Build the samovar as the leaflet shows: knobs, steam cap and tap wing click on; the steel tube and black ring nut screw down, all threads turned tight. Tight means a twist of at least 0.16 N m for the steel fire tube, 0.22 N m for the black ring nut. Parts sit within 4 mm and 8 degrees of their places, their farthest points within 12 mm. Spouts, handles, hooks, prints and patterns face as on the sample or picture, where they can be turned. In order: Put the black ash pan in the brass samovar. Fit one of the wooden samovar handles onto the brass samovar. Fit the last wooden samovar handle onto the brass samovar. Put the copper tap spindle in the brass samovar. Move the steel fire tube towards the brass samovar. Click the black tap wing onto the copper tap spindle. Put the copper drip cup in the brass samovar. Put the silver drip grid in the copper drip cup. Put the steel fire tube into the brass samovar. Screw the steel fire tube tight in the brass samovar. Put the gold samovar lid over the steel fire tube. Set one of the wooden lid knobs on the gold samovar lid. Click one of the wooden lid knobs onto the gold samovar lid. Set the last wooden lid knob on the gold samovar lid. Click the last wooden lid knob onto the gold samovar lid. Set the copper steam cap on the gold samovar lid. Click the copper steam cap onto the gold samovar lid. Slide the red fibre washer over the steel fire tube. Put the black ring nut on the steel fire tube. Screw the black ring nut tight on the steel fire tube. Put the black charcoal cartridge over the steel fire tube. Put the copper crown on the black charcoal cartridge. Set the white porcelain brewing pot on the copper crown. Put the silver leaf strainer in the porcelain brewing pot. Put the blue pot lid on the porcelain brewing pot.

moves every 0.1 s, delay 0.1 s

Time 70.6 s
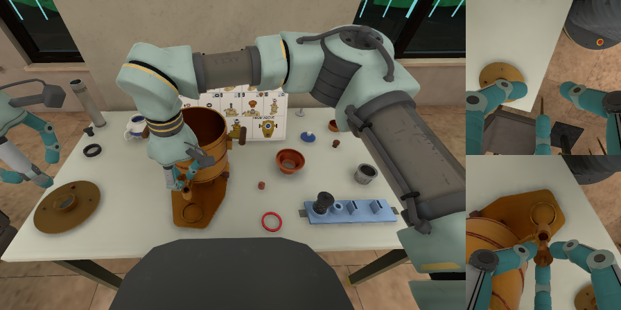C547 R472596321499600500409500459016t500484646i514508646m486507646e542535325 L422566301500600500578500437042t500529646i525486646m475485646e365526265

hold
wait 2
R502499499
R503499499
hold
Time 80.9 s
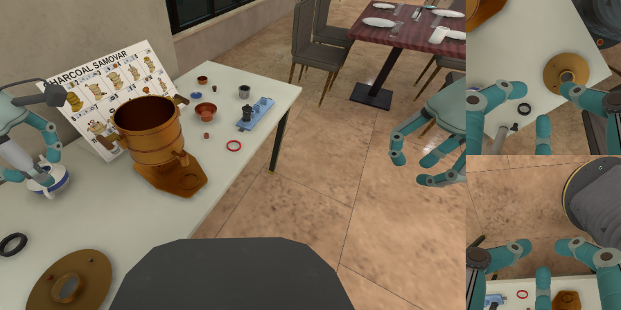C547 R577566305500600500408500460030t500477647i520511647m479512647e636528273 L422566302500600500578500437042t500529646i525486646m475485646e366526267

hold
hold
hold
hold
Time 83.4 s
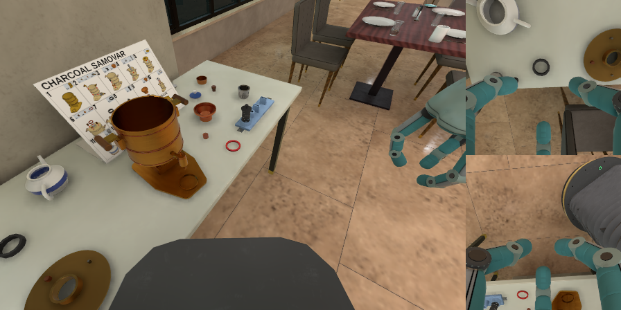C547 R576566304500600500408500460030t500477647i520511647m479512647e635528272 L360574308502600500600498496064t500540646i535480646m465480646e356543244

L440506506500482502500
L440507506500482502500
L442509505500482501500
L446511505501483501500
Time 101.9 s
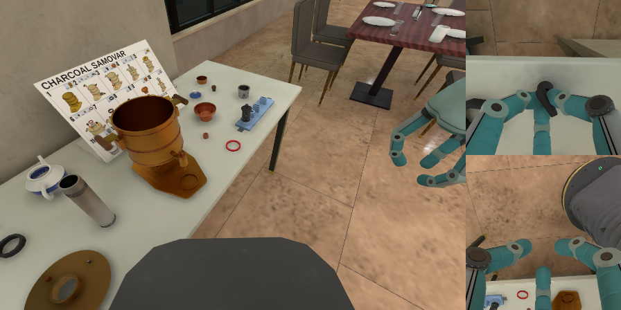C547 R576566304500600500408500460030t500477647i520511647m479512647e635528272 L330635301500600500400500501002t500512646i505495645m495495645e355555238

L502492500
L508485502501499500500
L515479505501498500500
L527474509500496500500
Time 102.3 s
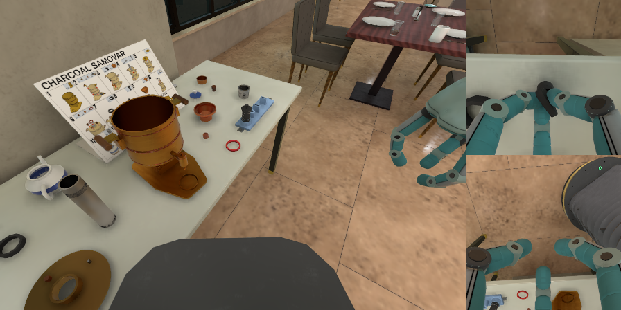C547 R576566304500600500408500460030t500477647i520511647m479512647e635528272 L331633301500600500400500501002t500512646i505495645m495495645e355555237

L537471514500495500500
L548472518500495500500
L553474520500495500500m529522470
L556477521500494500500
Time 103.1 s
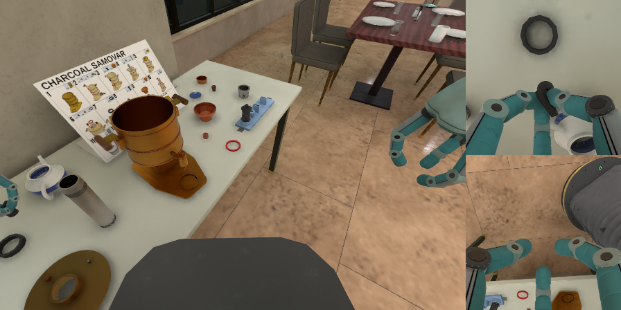C547 R576566304500600500408500460030t500477647i520511647m479512647e635528272 L363617314499600501401499488002t500512646i505495645m495495645e355552244

L522492507500498500500
hold
L505497501
L501498499
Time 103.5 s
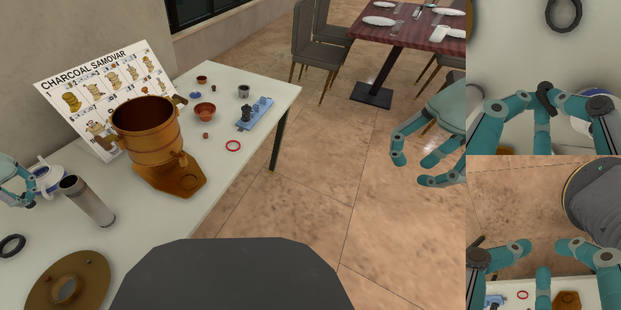C547 R576566304500600500408500460030t500477647i520511647m479512647e635528272 L372614317499600500401499485002t500512646i505495645m495495645e356552248

Lt501470480m529523470
hold
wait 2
B500499501
B500495506
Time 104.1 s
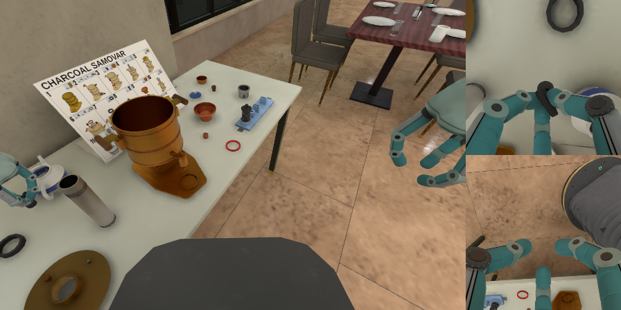C547 R576566304500600500408500460030t500477647i520511647m479512647e635528272 L372614317500600500401500485002t500513646i505495645m495495645e356552248

B501490512
Lt501471480m528524470 B501484519
B501479525
B502473532
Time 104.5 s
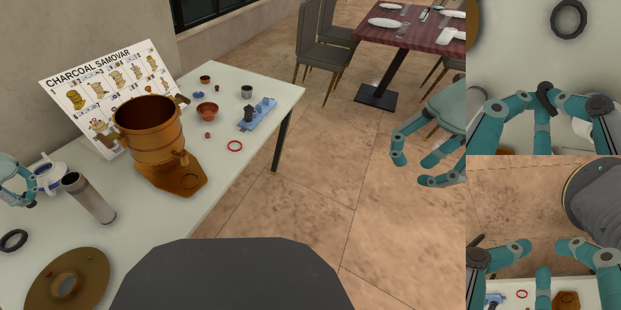C547 R576566304500600500408500460030t500477647i520511647m479512647e636528272 L372614317500600500401500485002t500513646i505495645m494495645e357552249

B503468538
B503463543
B503459549
Lt501470479 B504454555
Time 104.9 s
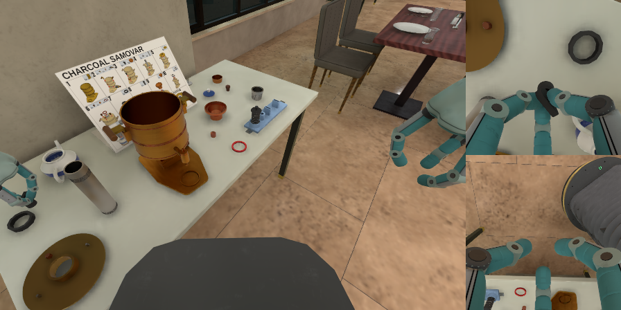C547 R576566304500600500408500460030t500477647i520511647m479512647e636528272 L372614317500600500401500485002t500513646i504495644m494496645e357552249

B505450560
Lt501470479m528524470 B506446564
Lt501470479 B507442569
Lt501470479 B507439573
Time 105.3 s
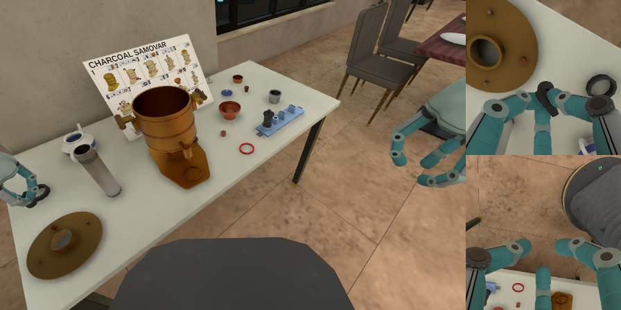C547 R576566305500600500408500460030t500477647i520511647m479512647e636528273 L372614317500600500401500485002t500513646i504495644m494496645e357552249

Lt501470479 B507436577
Lt501470479 B508433580
Lt501470479 B508431583
Lt501470479m527524470 B509429585
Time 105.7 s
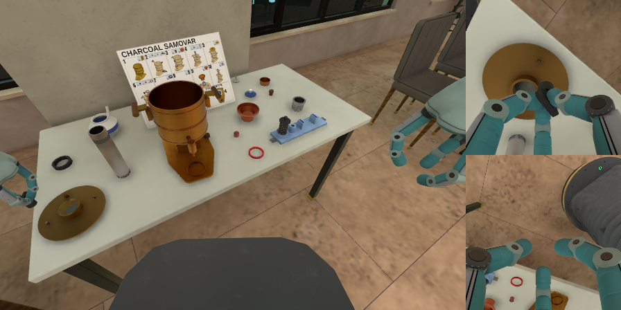C547 R576566305500600500408500460030t500477647i520511647m479512647e637528277 L372614317500600500401500485002t500513646i504495644m494496645e359552245

Lt501470479 B509427587
Lt501470479 B510426589
Lt501470479 B509425590
Lt501470480m527524471 B509425590
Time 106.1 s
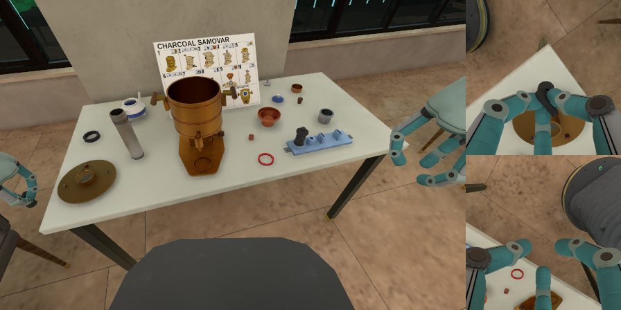C547 R576566305500600500408500460030t500477647i520511647m479512647e637528278 L372614318500600500401500485002t500513646i504495644m494496645e359552245

Lt501470479 B509425590
Lt501470479 B510426589
Lt501470479 B510426588
Lt502470479 B509427587
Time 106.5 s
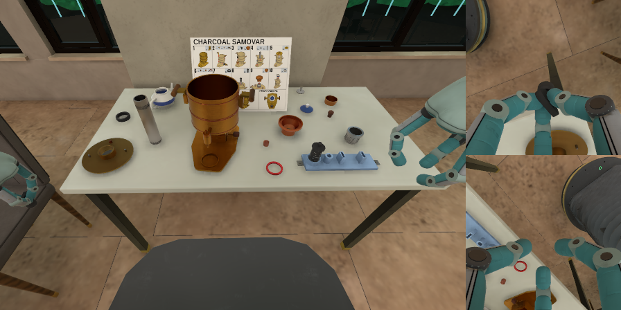C547 R576566305500600500408500460030t500477647i520511647m479512647e635528273 L372614318500600501401500485002t500513646i504495644m494496645e356552249

Lt502470479 B509429585
Lt502470479 B508431583
Lt502470479 B508434579
Lt502470479 B507436576
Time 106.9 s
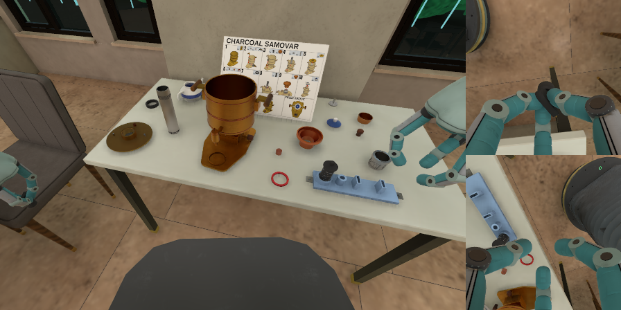C547 R576566305500600500408500460030t500477647i520511647m479512647e637528277 L372614318499600500401500485002t500513646i504495644m494496645e359552245

Lt502470479 B507439572
Lt502470479 B506443569
Lt502470479 B506447564
Lt502470479 B505451559
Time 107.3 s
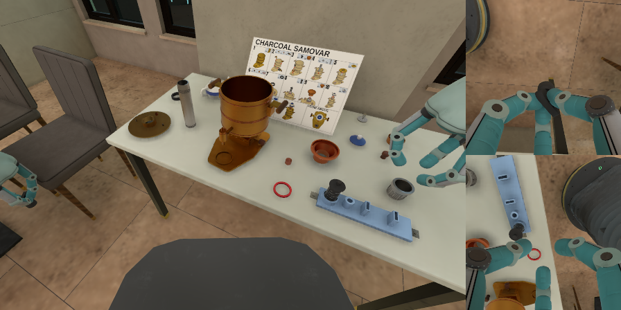C547 R576566305500600500408499460030t500477647i520511647m479512647e634528273 L372613317499600500401499485002t500513646i504495644m494496645e356552249

Lt502470479 B504455554
Lt502470479m526525472 B504460548
Lt502470479 B503464542
Lt502470479 B502469536
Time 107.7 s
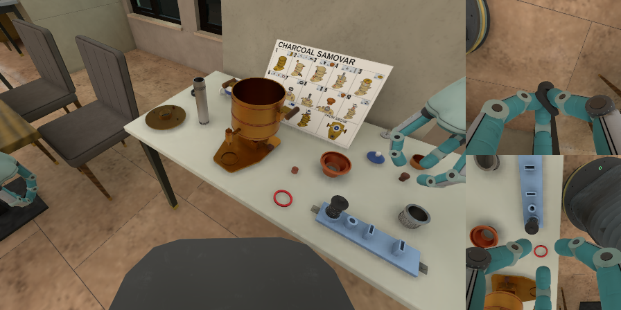C547 R576566304500600500408499460030t500477647i520511647m479512647e636528275 L372614317499600500401499485002t500513646i504495644m494496645e357552246

Lt502470479 B502474531
Lt502470479i471520470 B502480525
Lt502470479 B501485518
Lt502470479m527524472 B500491511
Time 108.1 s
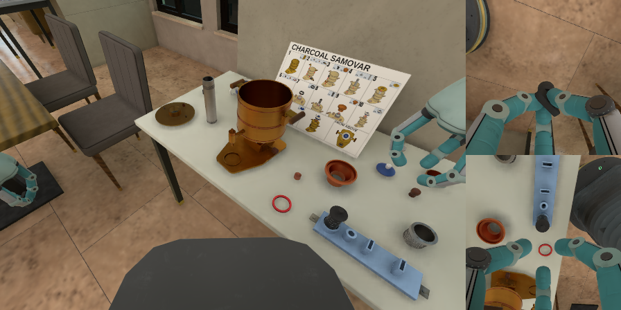C547 R576566304500600500408499460030t500477647i520511647m479512647e635528274 L372613317499600500401499485002t500513646i503495644m493496646e356552247

Lt502470479
Lt502470479
Lt502470479
Lt502470479
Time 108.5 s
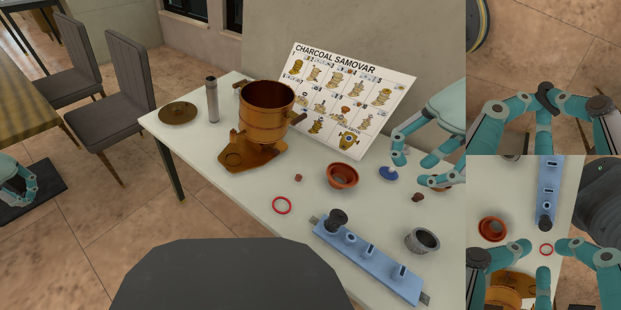C547 R576566304500600500408500460030t500477647i520511647m479512647e635528272 L372613317499600500401499485002t500513646i503495644m493496646e356552248

Lt502470479
Lt502470479m527523473
Lt502470479i472521469
Lt502470479
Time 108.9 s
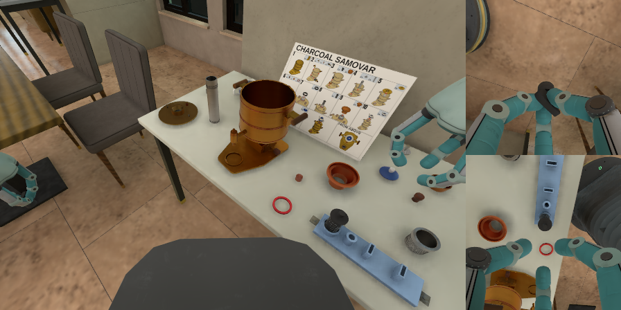C547 R576566304500600500408500460030t500477647i520511647m479512647e635528272 L372614317500600500401500485002t500513646i503495644m493496646e356552248

Lt502470479
Lt502470479
Lt502470479i472522469m526523473
Lt502470479
Lt502470479 B503497501
Lt502470479 B509490502
Lt502470479 B516483503
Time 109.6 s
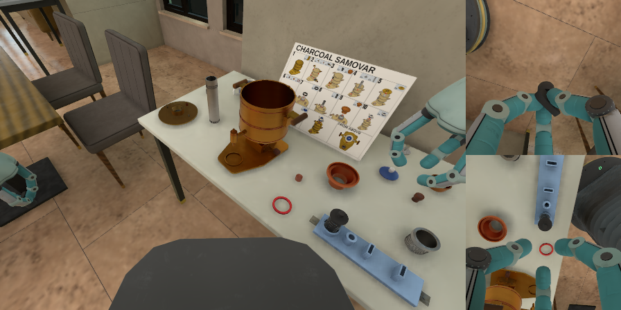C547 R576566304500600500408500460030t500477647i520511647m479512647e635528273 L372614317500600500401500485002t500513646i503495644m493496646e356552249

Lt501470479i472522468m526523474 B517483503
Lt501470479 B510490502
Lt501470479m526522474
Lt501470479
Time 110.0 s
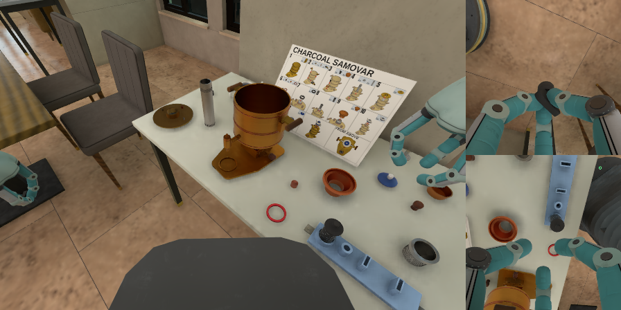C547 R576567304499600499408499460030t500477647i520511647m479512647e633528271 L372613317499600500401499485002t500513646i503495644m493496646e354551247

Lt501470479i472523468
Lt501470479
Lt501470479m526522475
Lt501470479
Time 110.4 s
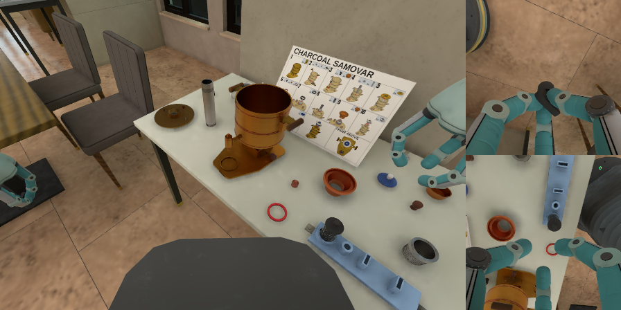C547 R576565304500600500408500460030t500477647i520511647m479512647e636528273 L372614317500600501401500485002t500513646i503495644m493496646e357552249

Lt501470479
Lt501470479
Lt501470479i472523467
Lt501470479
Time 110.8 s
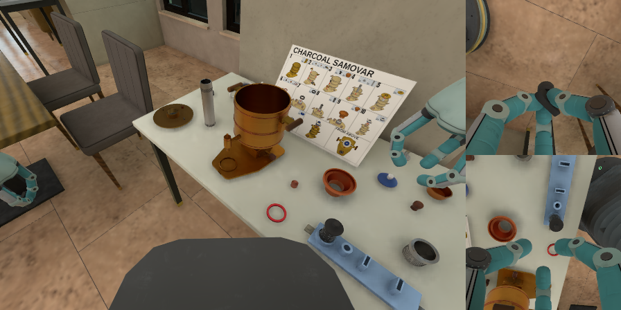C547 R576566304500600500408500460030t500477647i520511647m479512647e635528272 L372614317499600500401499485002t500513646i503495644m493496646e356552248

Lt501470479
L503498501t501470479
L508497502500499500500t501470479i472524467
L517494505500498500500t501470480m525521476
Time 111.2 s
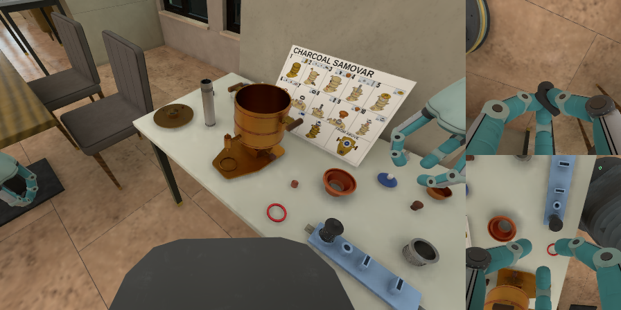C547 R576566304500600500408500460030t500477647i520511647m479512647e635528272 L372614317500600500401500485002t500513646i503495644m493496646e356552249

L528492509500497500500t501470480
L539489515500495500500t501470480
L549487519500494500500t501470479
L555486521500493500500
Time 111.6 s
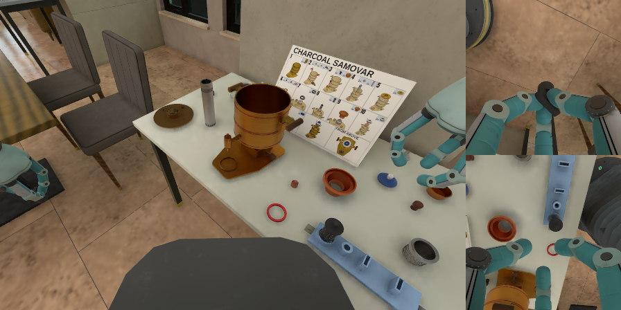C547 R576566304500600500408500460030t500477647i520511647m479512647e635528272 L381612321499600500402500482002t500513646i503495644m493496646e357551254

L557485521500493500500
L557485521500493500500
L556485521500493499500e523491548
L556486521500493499500e525491547
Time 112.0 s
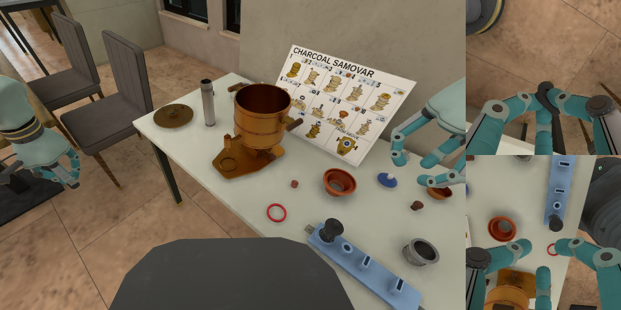C547 R576566304500600500408500460030t500477647i520511647m479512647e635528272 L401607329499600500404499473002t500513646i503495644m493496646e362548270

L556485521501493499500t501470480i472525466m525521477e528492546
L557485521501493500500e532494547
L557486521500494500500e536492546
L557486521500494500500
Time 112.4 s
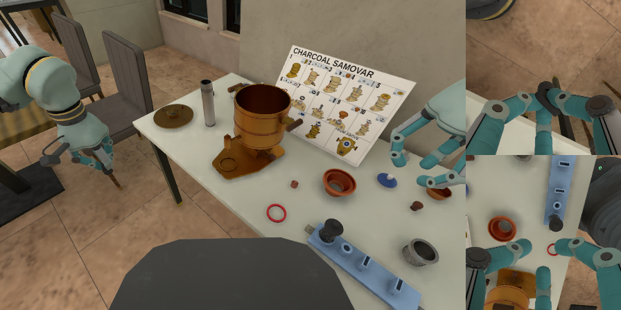C547 R576566304500600500408500460030t500477647i520511647m479512647e635528272 L421602337499600500407500464002t500513646i503495644m493497646e372546286

L556486521500493499500
L556485521501493499500
L556485521500493499500
L556486521500493500500
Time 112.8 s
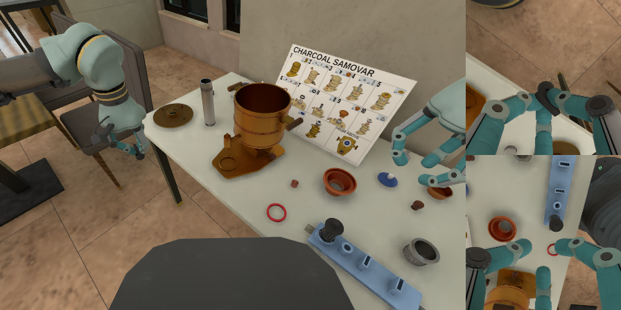C547 R576565304500600500408500460030t500477647i520511647m479512647e635528272 L442597345500600500410500457002t500513646i503495644m493497646e386542302

L556486521500493500500
L556487521501493500500t501470480i472525465m525520478
L556487521501493499500
L556487521501493499500
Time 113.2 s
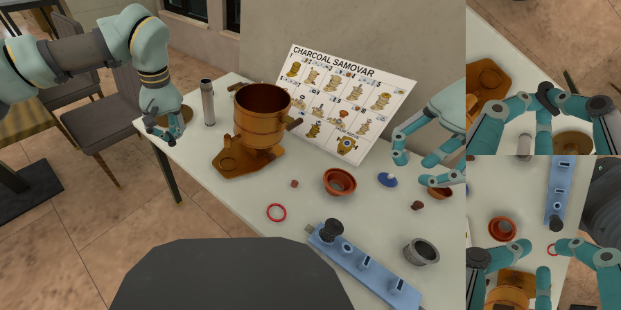C547 R576565304500600500408500460030t500477647i520511647m479512647e635528272 L460593352499600499414499450002t500513646i503495644m493497646e405539314

L555488521501493499500
L553491520501494500500
L549496519500494500500
L541502516500495500500
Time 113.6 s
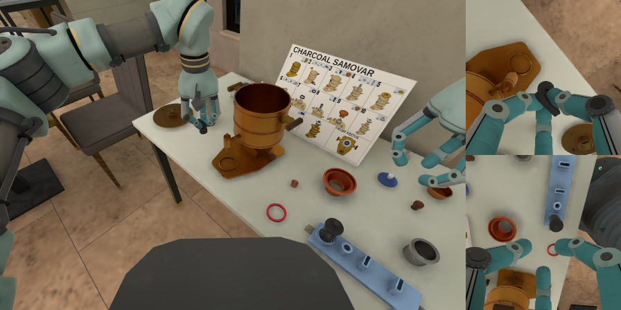C547 R576565304500600500408500460030t500477647i520511647m479512647e635528272 L483588361500600500419500441002t500513646i503495644m493496646e425537321

L530507512501496499500t501470480i472526464m524519478
L518509506
L507509502
L501506500
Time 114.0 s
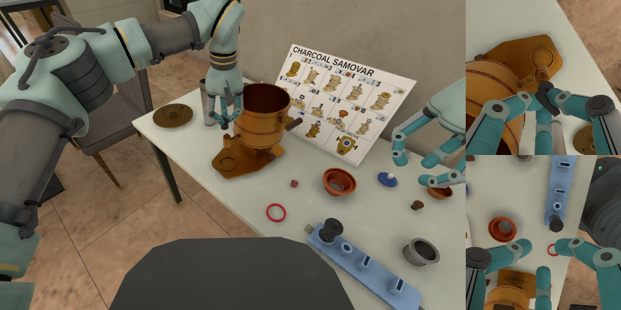C547 R576566304500600500408499460030t500477647i520511647m479512647e634528272 L495590366500600500422500437002t500513646i503495644m493496646e439538323

hold
hold
hold
hold
hold
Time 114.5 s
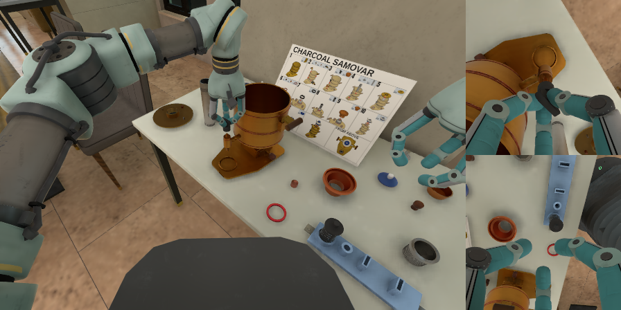C547 R576565304500600500408500460030t500477647i520511647m479512647e634528272 L496592367500600500422500437002t500513646i503495644m493496646e440539324

L497499498
Lt501470480i473527463m524519479
hold
hold
L499500499500501501500
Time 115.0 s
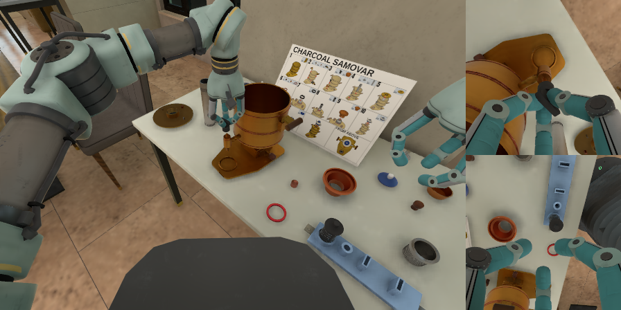C547 R576565304500600500408500460030t500477647i520511647m479512647e634528272 L496592367500600500422501437002t500513646i503495644m493497646e439539324

L500502499500503502500
L501504499500505503500
L502506498501507503500
L501508498501508503500m524518480
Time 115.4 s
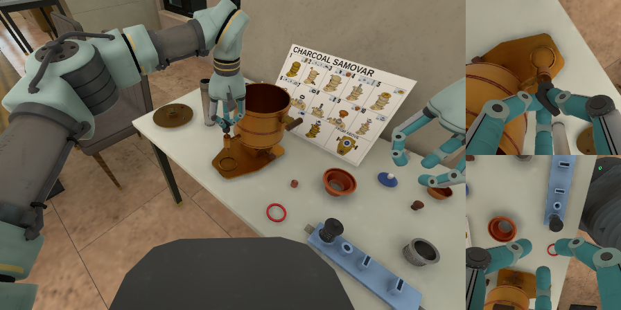C547 R576565304500600500408500460030t500477647i520511647m479512647e634528272 L496593367498600500420499440002t500513646i503495644m493497646e441539324

L501509498501507502500
L500509499
L500509499500502501500
L499507499
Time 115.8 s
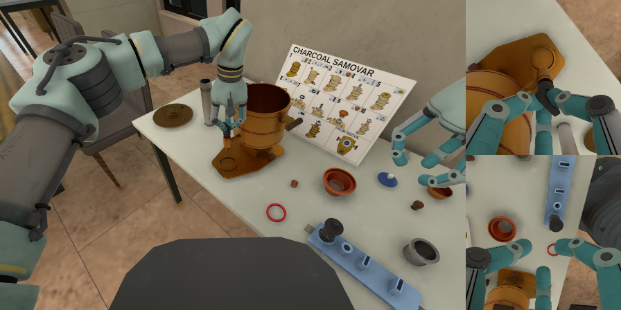C547 R576565304500600500408500460030t500477647i520511647m479512647e634528272 L497597367495600501416497447002t500513646i503495644m493497646e442540324

L499505499
hold
Li473528463
hold
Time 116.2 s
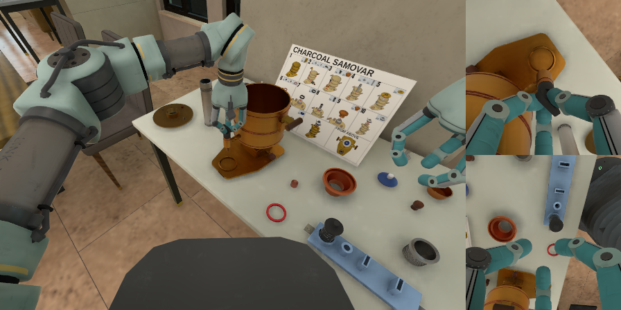C547 R576565304500600500408500460030t500477647i520511647m479512647e634528272 L497599367495600501415496447002t500513646i503495644m493497646e443542324

Lm523517481
hold
L499501499
L499502499
L499504499
L499508499
L499511499
L499515499
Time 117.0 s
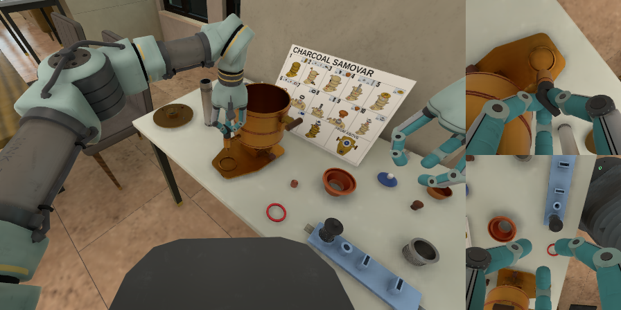C547 R576565304500600500408500460030t500477647i520511647m479512647e634528272 L497599367495600502415497447002t500513646i503495644m493497646e443542324

L498519499t500470480i472519471m534518467
L498520498
L498521498499500500500
Lm533519468
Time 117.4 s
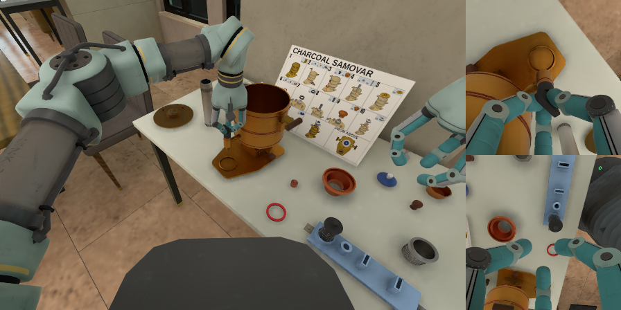C547 R576565305500600500408500460030t500477647i520511647m479512647e634528273 L497600368495600503415497447002t500513645i503495643m493496645e443543325

hold
Lm533519469
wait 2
L499516498
L499511498
L499505499
L499499499
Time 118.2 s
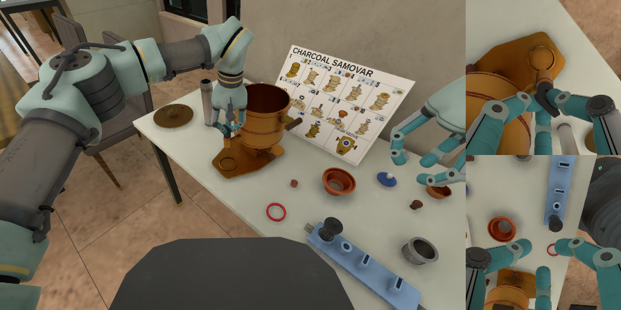C547 R576566305500600500408500460030t500477647i520511647m479512647e634528273 L497600368495600503415497447002t500512645i502494643m493496645e443543325

L500496498
L500495498
Lm533520468
hold
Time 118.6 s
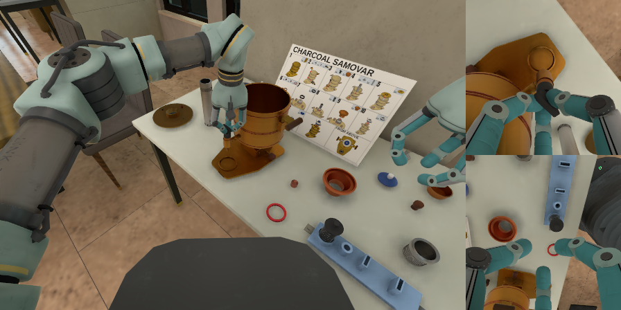C547 R576565304500600500408499460030t500477647i520511647m479512647e634528272 L497599367495600501415496447002t500512645i502494643m493496645e443542324

hold
hold
hold
R503501501500502499500t500505500i496498500m504498500
R508505503500504498500
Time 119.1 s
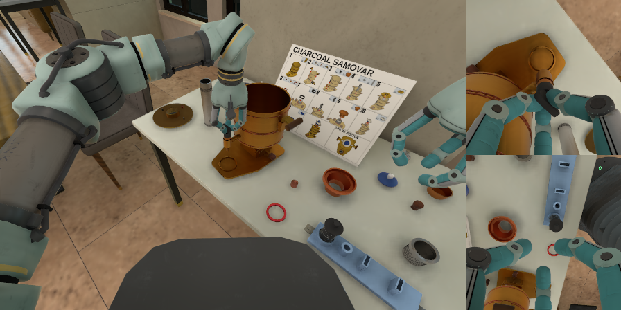C547 R576565304500600500408500460030t500477647i520511647m479512647e634528272 L497599367495600502415497447002t500512645i502494643m493496645e442541324

R517510508500508496500m504498500 L499499499
R525516512501512495500t500504498i495497498m505497498 L499500499
R533521517502517493500t500501500i499499500m502499500
R538525519502519492500 Lt500478487i478516480m527516478
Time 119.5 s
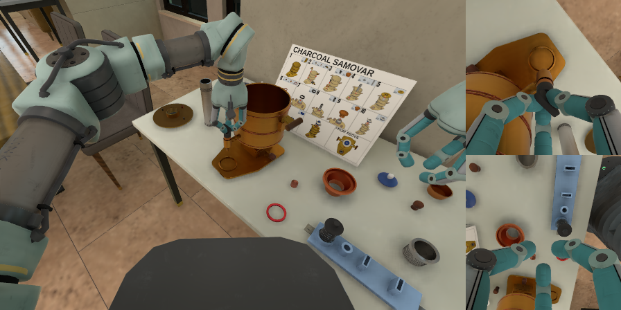C547 R582569307503600500405503468020t500482646i516509646m484509646e636530270 L497599367495600502415497447002t500512645i502494643m493496645e443541324

R541526521502521491500t500499501 L499498499t500492496i492506494m510506494
R542527521503521491500 L498495499t500501500i501500500m499500500
R543527522504521491500 L498490499t500502500i501499500m498499500
R543527521505520491500 L498485498t500502499i502499499m498499499
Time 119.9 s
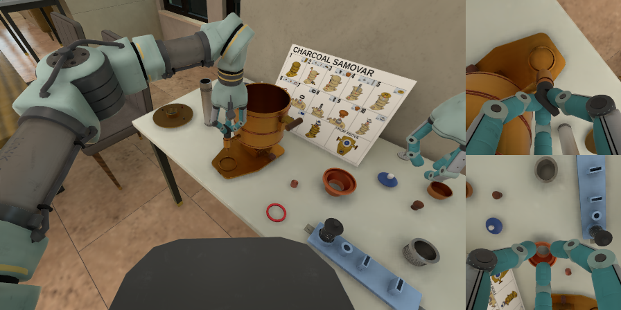C547 R596579315513599500401513493019t500482647i515509646m485509647e638535267 L497599367495600502415497447005t500514646i504493644m492495646e442541324

R542527521505520490500 L498482497t500503499i503499499m497498499
R542527521505520490500 L497480496500501500500t500509500i511496501m491495500
R542527522506520491500 L494481494i512496503m491495501
R542527521507520491500e500509504 L491483492500502500500t500504501i511497503
